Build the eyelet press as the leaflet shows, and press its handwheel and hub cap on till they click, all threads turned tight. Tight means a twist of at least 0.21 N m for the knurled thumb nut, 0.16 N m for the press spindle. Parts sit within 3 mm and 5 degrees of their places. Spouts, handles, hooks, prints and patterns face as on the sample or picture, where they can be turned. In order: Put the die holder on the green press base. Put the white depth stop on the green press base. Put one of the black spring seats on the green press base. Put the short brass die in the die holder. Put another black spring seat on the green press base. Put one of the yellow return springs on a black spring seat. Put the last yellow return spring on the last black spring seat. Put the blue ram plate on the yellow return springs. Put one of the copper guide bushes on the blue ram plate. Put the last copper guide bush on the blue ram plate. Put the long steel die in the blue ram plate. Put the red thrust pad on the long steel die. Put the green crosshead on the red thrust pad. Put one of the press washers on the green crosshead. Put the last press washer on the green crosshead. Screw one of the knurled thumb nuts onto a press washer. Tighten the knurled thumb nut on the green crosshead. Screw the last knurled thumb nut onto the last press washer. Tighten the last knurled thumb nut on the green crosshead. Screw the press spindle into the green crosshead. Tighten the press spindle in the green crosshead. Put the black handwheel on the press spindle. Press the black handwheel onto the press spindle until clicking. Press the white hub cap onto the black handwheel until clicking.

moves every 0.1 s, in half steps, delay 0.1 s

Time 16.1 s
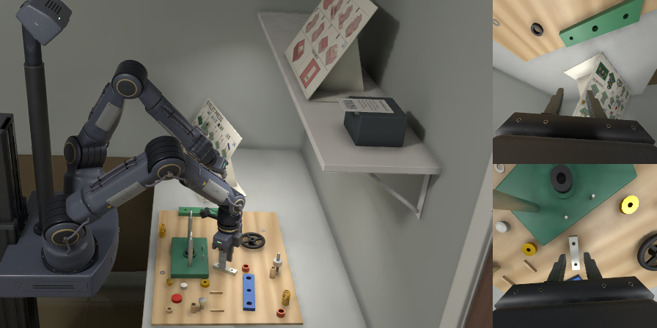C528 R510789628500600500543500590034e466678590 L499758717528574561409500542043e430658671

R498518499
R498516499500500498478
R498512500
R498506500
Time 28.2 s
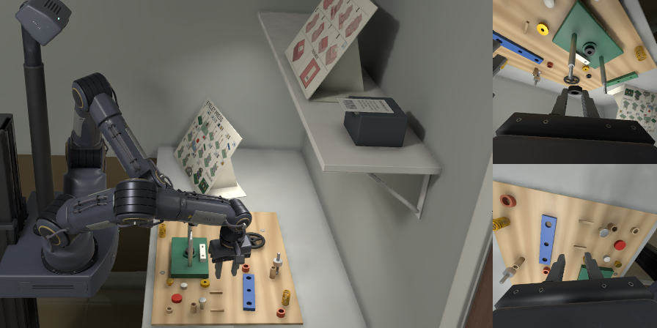C528 R510773595494598516406500466038e455684545 L483752628553574542438500579026e407660645

L502510493
L500504500500504500500
hold
hold
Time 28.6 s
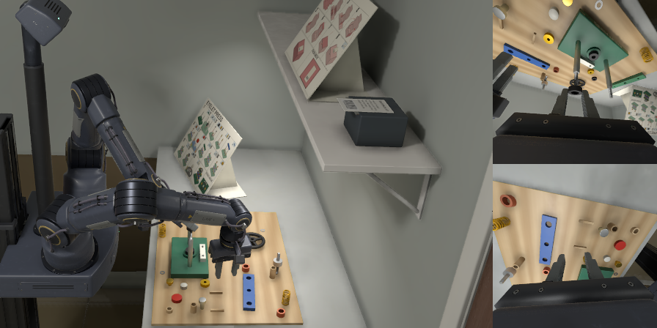C528 R511773595494598516406500466038e455684545 L484754626554574539442500582026e407660645

L499504502
L499510504
L499516504
L499520502
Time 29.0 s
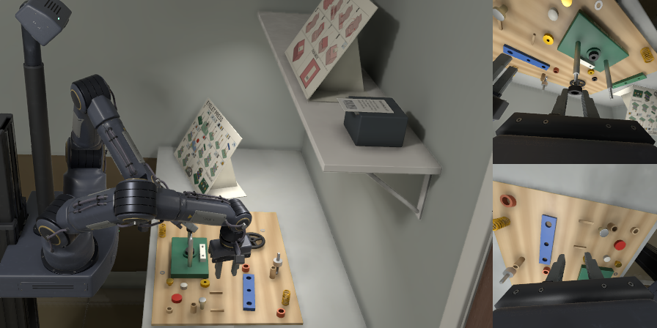C528 R510773595494598516406500466038e455684545 L484755627555574539442500582026e407661644

L498528500
L498538500
L497540503
L497538503
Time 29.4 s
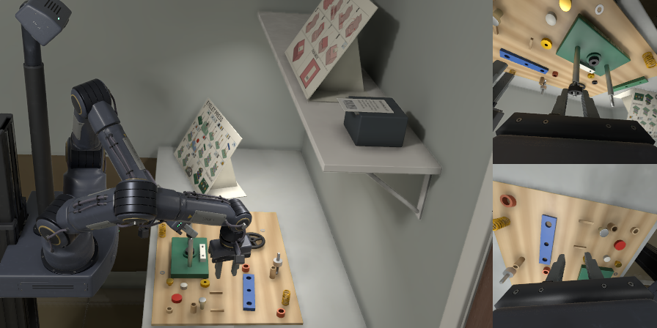C528 R510773595494598516406500466038e455684545 L484762627555574539442500582026e409664639

L499544502
L499556502
L499568502
L496568501
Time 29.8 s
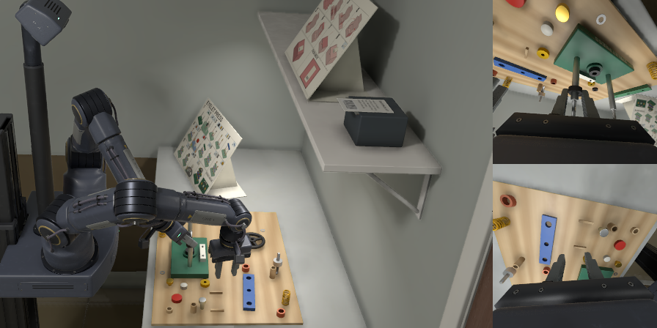C528 R510773595494598516406500466038e455684545 L484771627555574539442500582026e410668635

L496568501
L496562501e517540469
L499546502e515530480
L499528502
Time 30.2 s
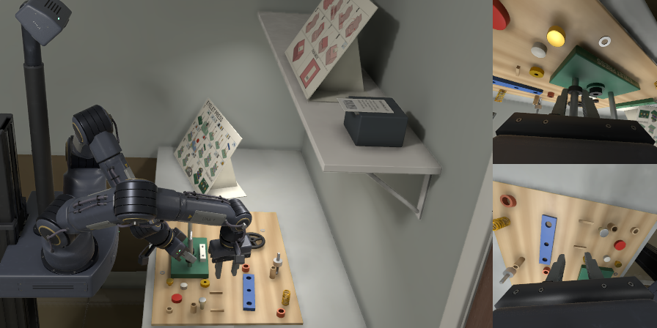C528 R511773595494598516406500466038e455684545 L484786627555574539442500582026e413678626

L496514501
L496504501
hold
hold
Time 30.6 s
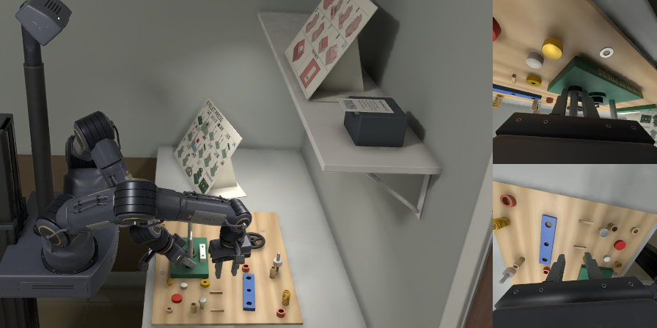C528 R510773595494598516406500466038e455684545 L484789627555574539442500582026e413680625

L498500500500500500510
L498500500500500500509
hold
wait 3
L494492500
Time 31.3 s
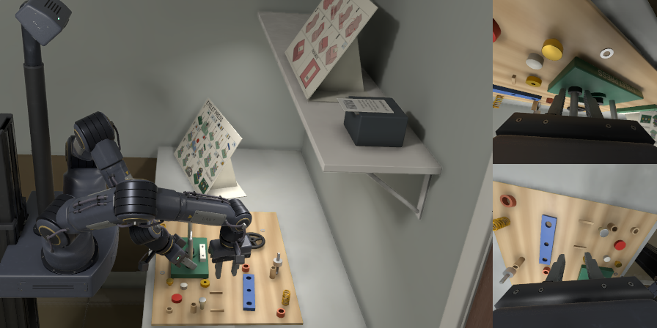C528 R511773595494598516406500466038e455684545 L484789627555574539442500582035e413680625

L484480494
L473462484498508500500
L463446476500524500500
L457428476500536500500
